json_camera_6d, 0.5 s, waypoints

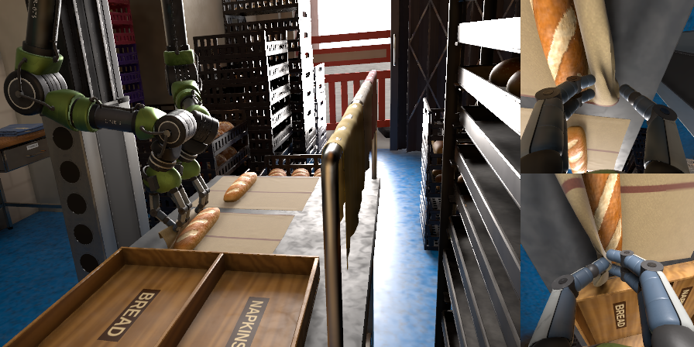R -202 121 1038, 22 95 24, 94 -13 -33, 0, tips 0 -6 143, 12 7 145, -12 7 145. L -197 94 1239, 12 95 27, -95 3 30, 34, tips 0 26 146, 12 -25 146, -12 -25 146. Base. Camera 470, -8 -95 -29
{"right": {"position": [-0.202, 0.121, 1.038], "rotation": [0.277, -0.298, 0.913, 0.936, -0.132, -0.327], "gripper": 0.000, "thumb": [0.000, -0.006, 0.143], "index": [0.012, 0.007, 0.145], "middle": [-0.012, 0.007, 0.145]}, "left": {"position": [-0.197, 0.094, 1.239], "rotation": [-0.280, 0.298, -0.912, -0.952, 0.034, 0.304], "gripper": 0.034, "thumb": [0.000, 0.026, 0.146], "index": [0.012, -0.025, 0.146], "middle": [-0.012, -0.025, 0.146]}, "base": [0.000, 0.000, 0.000]}

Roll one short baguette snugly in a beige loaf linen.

{"right": {"position": [-0.202, 0.121, 1.038], "rotation": [0.277, -0.299, 0.913, 0.936, -0.132, -0.327], "gripper": 0.000, "thumb": [0.000, -0.004, 0.142], "index": [0.012, 0.005, 0.144], "middle": [-0.012, 0.006, 0.145]}, "left": {"position": [-0.196, 0.109, 1.243], "rotation": [-0.280, 0.298, -0.912, -0.952, 0.032, 0.303], "gripper": 0.034, "thumb": [0.000, 0.026, 0.145], "index": [0.012, -0.025, 0.146], "middle": [-0.012, -0.025, 0.146]}, "base": [0.000, 0.000, 0.000]}
